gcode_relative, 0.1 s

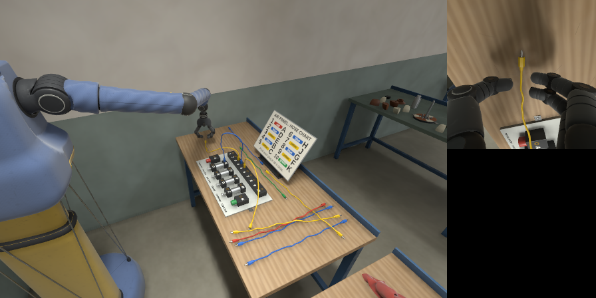R 518 -945 916, -1 1 -100, -25 -97 0, 29, tips 0 -27 159, 15 25 160, -15 25 160. Base. Camera -979 -642 1847, 79 -24 -57, -30 -95 -2

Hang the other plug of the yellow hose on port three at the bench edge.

G91 G1 X4.2 Y-1.2 Z-13.2 A0.0 B0.1 C0.7 S28.9
